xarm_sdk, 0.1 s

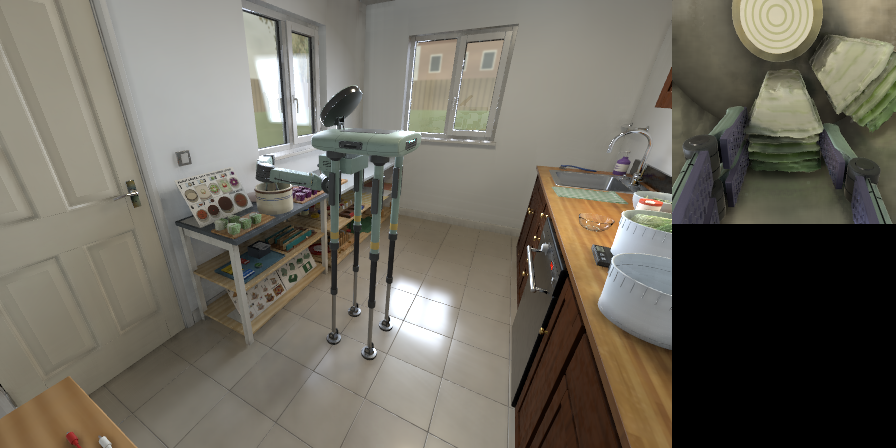R 736 -53 856, 7 -5 -100, 63 78 0, 52. Base. Camera -628 1330 1467, 47 -78 -41, -86 -52 -1
arm.set_servo_cartesian([736.3, -53.3, 856.0, -179.9, 4.9, 141.2])
arm.set_gripper_position(366)
base.move(0.0, 0.0, 0.0)

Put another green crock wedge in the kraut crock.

arm.set_servo_cartesian([735.3, -52.9, 842.1, -179.9, 5.0, 141.2])
arm.set_gripper_position(282)
base.move(0.1, 0.1, 0.0)
